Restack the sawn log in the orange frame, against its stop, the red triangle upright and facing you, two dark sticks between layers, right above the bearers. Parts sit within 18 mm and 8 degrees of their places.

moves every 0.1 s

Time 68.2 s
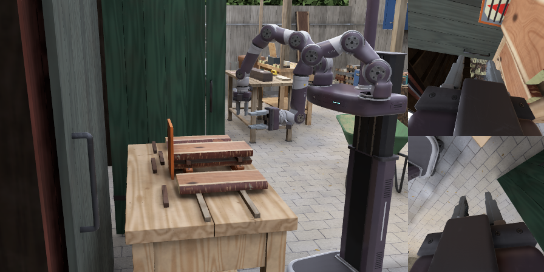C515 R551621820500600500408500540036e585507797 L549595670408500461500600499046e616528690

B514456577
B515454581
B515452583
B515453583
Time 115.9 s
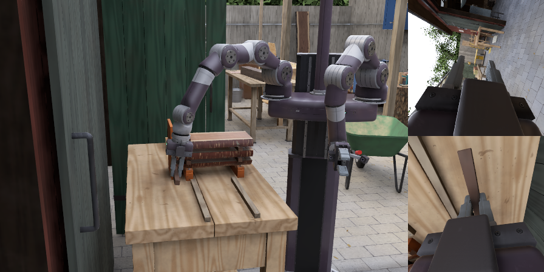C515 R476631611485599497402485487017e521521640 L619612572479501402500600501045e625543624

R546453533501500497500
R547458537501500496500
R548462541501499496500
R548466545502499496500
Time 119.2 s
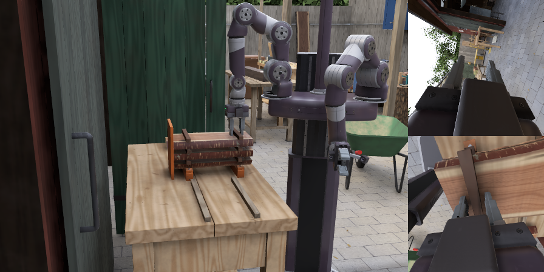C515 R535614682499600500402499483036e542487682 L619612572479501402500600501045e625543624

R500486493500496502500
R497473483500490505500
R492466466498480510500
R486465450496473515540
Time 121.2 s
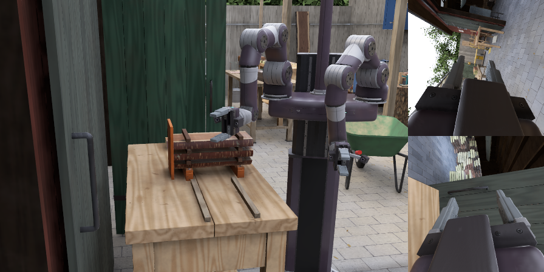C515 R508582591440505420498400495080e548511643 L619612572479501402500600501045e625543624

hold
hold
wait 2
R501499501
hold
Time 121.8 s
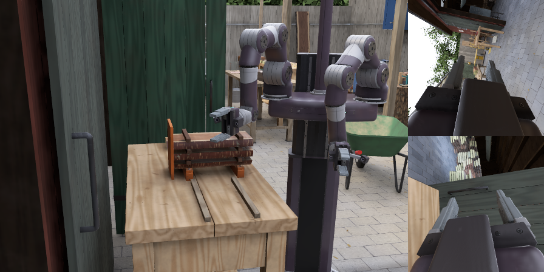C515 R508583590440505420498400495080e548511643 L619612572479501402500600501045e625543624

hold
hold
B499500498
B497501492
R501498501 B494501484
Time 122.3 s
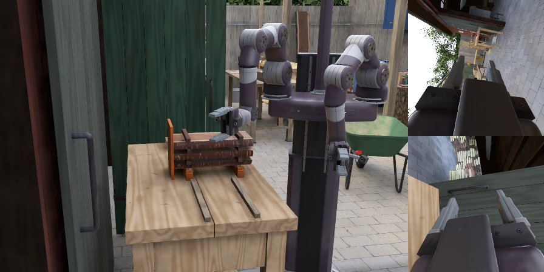C515 R507583592439505421498400495080e548512644 L618612573477501403500600501045e624543625

B490502475
B486503466
B483504458
B480505450
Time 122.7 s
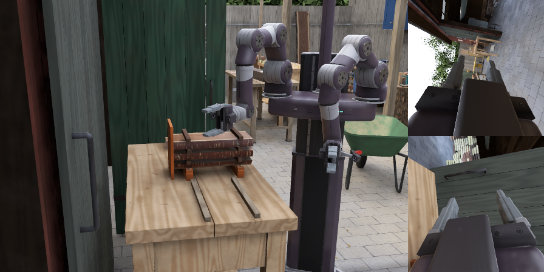C515 R500582611431505428498400496080e546511657 L608612580467501406500600501045e621543630

B477506442
B475506436
B473506431
B471507427
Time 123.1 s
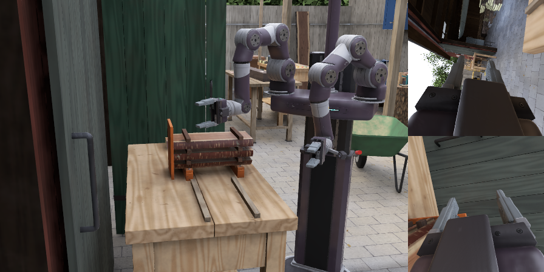C515 R493583647418505442497400496080e547511681 L593612596450501413501600501045e615543642

B469508422
B468509418
B466509415
B466509416
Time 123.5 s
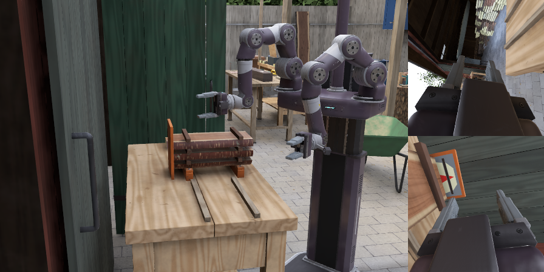C515 R494583692407505463496400497080e554511712 L579612619431501428501600500045e612543658

B466509414
B467509415
B467509416
B468509420
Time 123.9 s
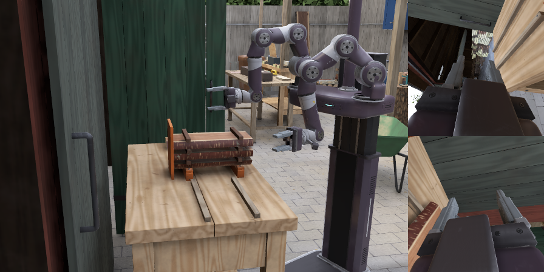C515 R504583732401505484495400498080e570511742 L572612642417501444501600500045e612543675

B469508422
B471508427
B473507432
B475506437
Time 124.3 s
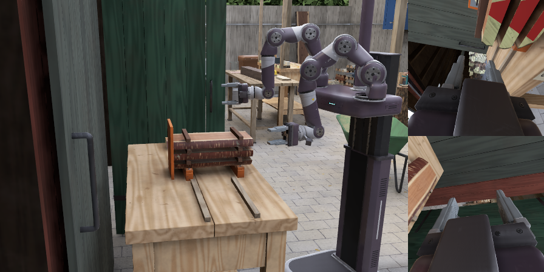C515 R525582772400505508495400499080e589511765 L569612669406501466501600500045e616543690

B478505444
B481505451
B484504459
B488503468
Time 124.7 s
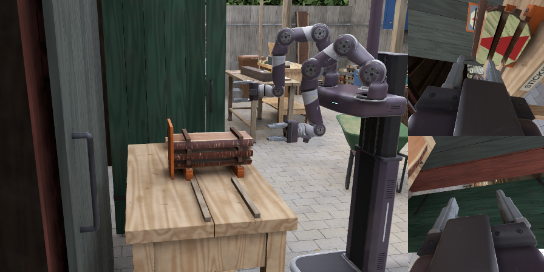C515 R542582793402505522495400500080e604511777 L571612684402501479501600500045e620543700

B491502477
B494501485
hold
hold
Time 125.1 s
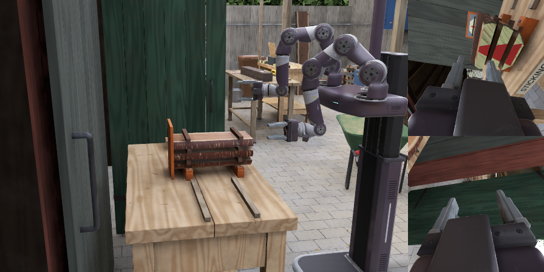C515 R546582798403505525495400500080e610511781 L572612688402501483501600500045e622543703

hold
hold
hold
hold
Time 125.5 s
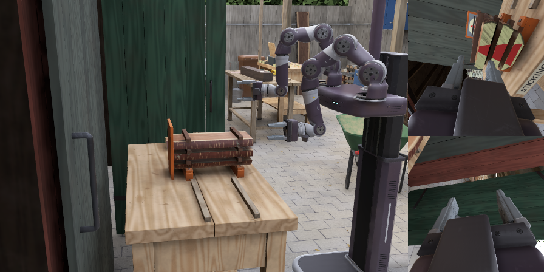C515 R546583798403505525495400500080e610511781 L571612688402501482501600500045e622543703

R502510496 L501493489
R501523493500499500500 L499486476
R500537487500495500500 L497478462500498500500
R500547483500491500500 L496473453501496499500
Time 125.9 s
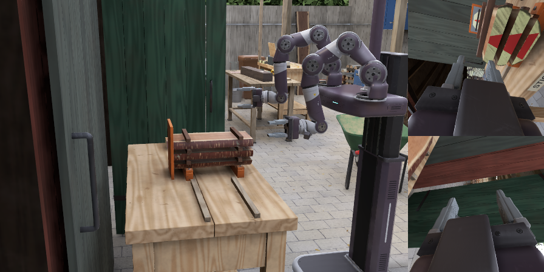C515 R545592795403505522495400500080e606520781 L570607680402501482501600500045e619538694

R500553482499486500500 L496470448501494499500
R501556481499481500500 L496468445501493499500
R501556481499480500500 L497468445500492499500
R499556481499481499500 L497468446500491499500
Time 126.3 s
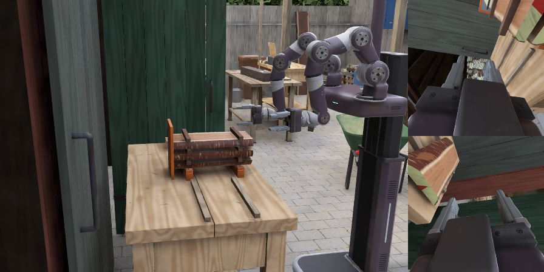C515 R544618787400504496496400500080e603544788 L568592654404504471504600501045e619523673

R495551482500486499500 L497471450500493499500
R492544484500491499500 L497474454501495499500
R488533488 L498478463
R486521492 L499483472
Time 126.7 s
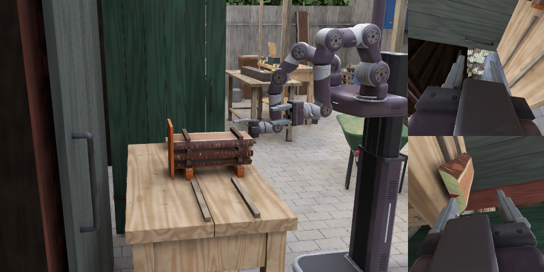C515 R541634781401504485496400500080e602563789 L566583638406506466505600502045e624511660

R491508496 L500491485
R497502498
hold
L501499501
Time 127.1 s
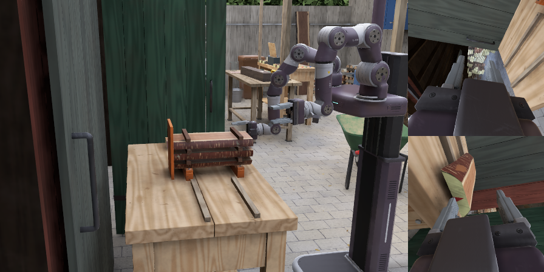C515 R538636780401505485495400500080e602565787 L566581635406505466505600502045e626509657

hold
hold
R501499501
hold
hold
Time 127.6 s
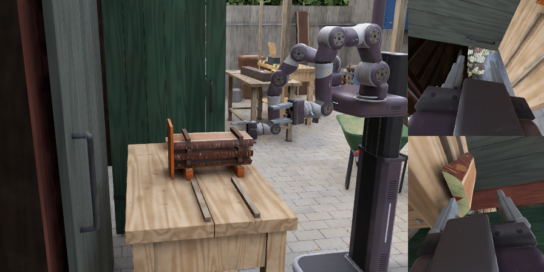C515 R538636780401505485495400499080e602565787 L566581635406505466505600502045e626509657

hold
R496505499500499500500
R491511499
R489511498
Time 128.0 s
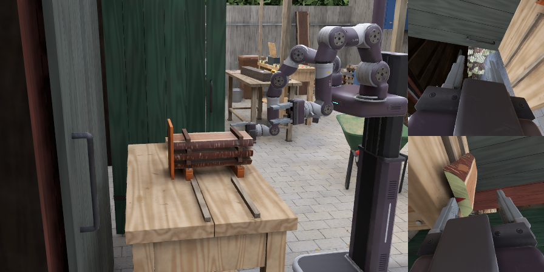C515 R536638780401505484495400499080e601567787 L566581635406505466505600502045e626509657

R489507498
R482503497500500501500
R474500495500500502500
R470499494500500502500
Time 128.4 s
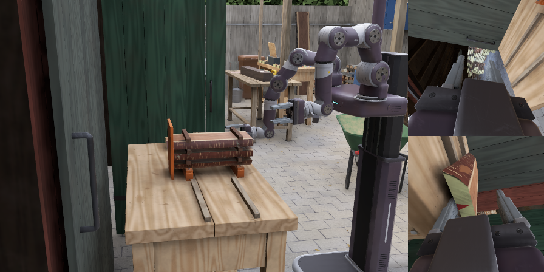C515 R530640780401504484496400499079e600571785 L566581635406505466505600502045e626509657

R471499495500500502500
R478499496500500502500
R486499497
R493500498
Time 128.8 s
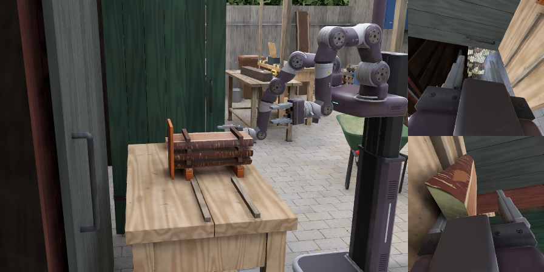C515 R518640778401501484499400500079e598574782 L566581635406505466505600502045e626509657

R497500499500500500460
R500499500500500500460
R500497500500500501460
R500495500500500501460
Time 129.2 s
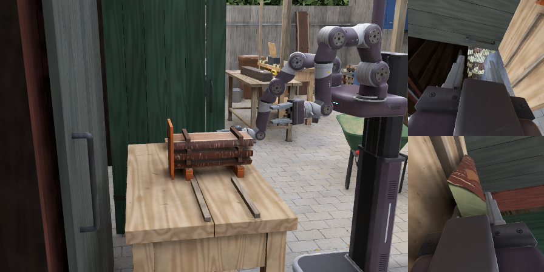C515 R517641777401502484498400500036e598575782 L566581635406505466505600502045e626509657

hold
hold
hold
hold
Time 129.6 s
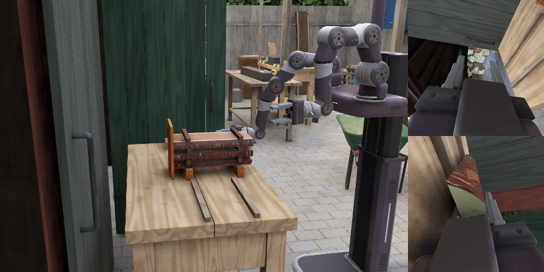C515 R517641777401504484496400499035e597573782 L566581635406505466505600502045e626509657

hold
R502483498
R504469494
R505456484
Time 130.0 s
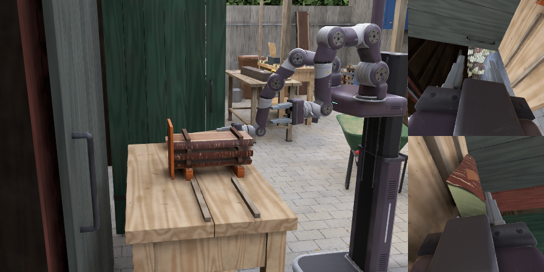C515 R518636777401505484495400499035e596567781 L565581635406505466505600502045e626509657

R508450473
R510449463
R512454458499499506500
R513460455
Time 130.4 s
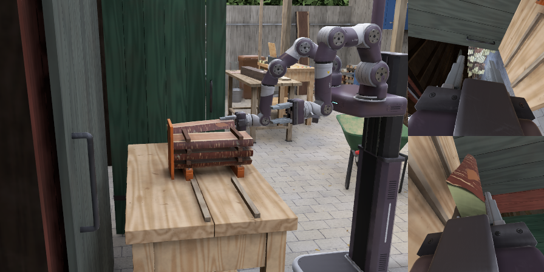C515 R522618763401505486495400499035e595548771 L566581635406505466505600502045e626509657

R514463453499498507500
R515465450
R515468450499498506500
R516471448499498506500
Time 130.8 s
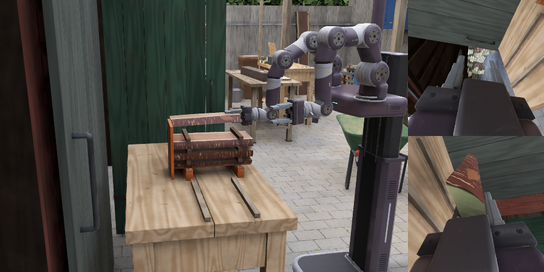C515 R527606744401503486497400499034e599537755 L566581635406505466505600502045e626509657

R516473447499498507500
R516476446499498507500
R516478446499498507500
R516481445
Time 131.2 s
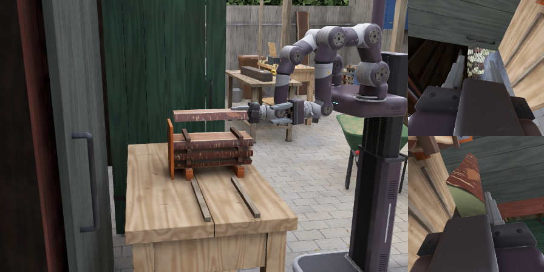C515 R534597722401499487501400500034e607531738 L566581634406505466505600502045e626509657

R516483445499497506500
R516485446
R516487446499498506500
R515490448
